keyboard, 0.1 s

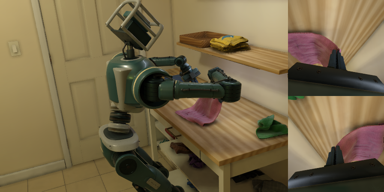R 373 619 1562, 24 86 44, -86 41 -32, 3. L 289 617 1784, 48 85 -23, 86 -41 30, 3. Base. Camera 1524, -3 33 94, 100 9 0

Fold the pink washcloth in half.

R> d5 f2 w2 x2 L> d5 f2 w2 l1
